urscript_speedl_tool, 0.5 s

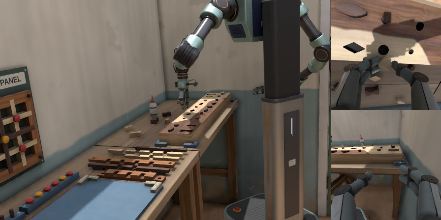R 544 459 2176, -94 21 25, 26 0 97, 58, tips 0 -38 146, 12 37 147, -12 37 147. L 63 425 1823, -4 99 -13, -29 -13 -95, 22, tips 0 20 146, 12 -20 147, -12 -19 147. Base. Camera 534, -2 23 97, 100 9 0

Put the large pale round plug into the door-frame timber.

speedl(in_tool([0.000, 0.000, 0.000, 0.00, 0.00, 0.00]), a=5) # right
rq_move(137) # right
set_thumb([0.000, 0.000, 0.000]) # right
set_index([0.000, 0.000, 0.000]) # right
set_middle([0.000, 0.000, 0.000]) # right
speedl(in_tool([0.029, 0.000, 0.015, 0.02, -0.02, 0.00]), a=5) # left
rq_move(240) # left
set_thumb([0.000, 0.000, 0.000]) # left
set_index([0.000, 0.000, 0.000]) # left
set_middle([0.000, 0.000, 0.000]) # left
set_base([0.000, 0.000, 0.000])
